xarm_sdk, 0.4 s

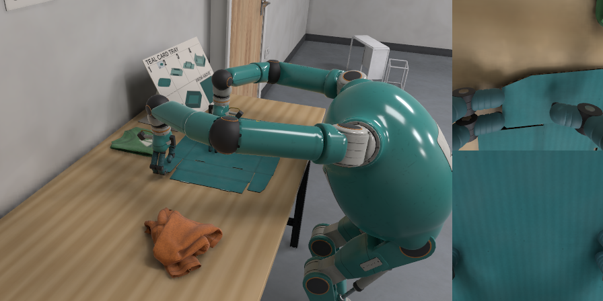R 537 -58 816, 0 0 -100, 3 100 0, 126, tips 0 -75 146, 12 74 146, -12 74 147. L 648 185 812, 0 -15 -99, -2 -99 15, 37, tips 0 27 130, 12 -27 130, -12 -27 131. Base. Camera 134 1285 1548, 24 -84 -48, -96 -29 3
right.set_servo_cartesian([536.7, -57.7, 816.4, 180.0, 0.1, 178.5])
right.set_gripper_position(850)
right.move_thumb(0.0, -74.8, 145.6)
right.move_index(11.5, 73.6, 146.2)
right.move_middle(-11.5, 73.6, 146.6)
left.set_servo_cartesian([648.1, 184.7, 811.9, 171.3, 0.0, -0.9])
left.set_gripper_position(250)
left.move_thumb(0.0, 27.3, 129.5)
left.move_index(11.5, -26.9, 130.4)
left.move_middle(-11.5, -26.8, 130.6)
base.move(0.0, 0.0, 0.0)

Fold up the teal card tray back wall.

right.set_servo_cartesian([536.4, -57.9, 808.7, 180.4, -0.3, 178.5])
right.set_gripper_position(784)
right.move_thumb(0.0, -69.8, 147.6)
right.move_index(11.5, 71.7, 146.9)
right.move_middle(-11.5, 70.6, 147.6)
left.set_servo_cartesian([648.1, 179.8, 817.9, 173.7, -0.1, -1.1])
left.set_gripper_position(151)
left.move_index(11.5, -21.3, 129.1)
left.move_middle(-11.5, -22.4, 129.0)
base.move(0.0, -0.1, 0.0)
